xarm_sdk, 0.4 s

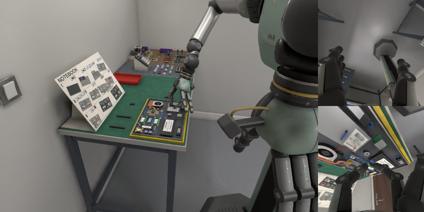R 377 -334 78, 40 25 -88, -53 85 0, 13, tips 0 -16 145, 23 102 129, 0 15 147, -23 101 131. L 396 360 360, 0 0 -100, 1 -100 0, 126, tips 0 76 145, 23 -74 147, 0 -74 147, -23 -74 147. Base. Camera 592 545 620, -13 -84 -52, -99 15 0
right.set_servo_cartesian([376.5, -333.8, 78.2, -179.9, 28.3, -148.2])
right.set_gripper_position(88)
right.move_thumb(0.0, -16.1, 144.8)
right.move_index(23.0, 102.4, 129.2)
right.move_middle(0.0, 14.6, 146.7)
right.move_ring(-23.0, 100.6, 131.0)
left.set_servo_cartesian([396.3, 360.5, 359.5, -179.7, 0.0, 0.5])
left.set_gripper_position(850)
left.move_thumb(0.0, 75.7, 144.9)
left.move_index(23.0, -74.0, 146.6)
left.move_middle(0.0, -74.0, 146.6)
left.move_ring(-23.0, -74.0, 146.6)
base.move(0.0, 0.0, 0.0)

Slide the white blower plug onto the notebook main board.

right.set_servo_cartesian([367.1, -350.7, 78.3, -179.6, 32.2, -163.9])
right.move_thumb(0.0, -16.9, 144.8)
right.move_index(23.0, 103.2, 128.8)
right.move_middle(0.0, 14.3, 146.8)
right.move_ring(-23.0, 102.9, 128.7)
left.set_servo_cartesian([396.4, 360.5, 359.5, -179.7, 0.0, 0.5])
